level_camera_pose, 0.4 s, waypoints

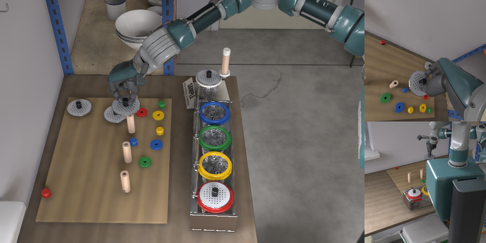R -150 847 874, 0 100 1, -96 -1 29, 4, tips 15 32 124, 16 59 125, 7 44 64, -9 41 57, -22 41 51. Base. Camera 1047, 1 73 68, 100 -1 0
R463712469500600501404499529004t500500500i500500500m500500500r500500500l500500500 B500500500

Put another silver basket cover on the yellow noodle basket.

R486702461501600501410500545000t501511497i501489497m500501499r499502499l500501499
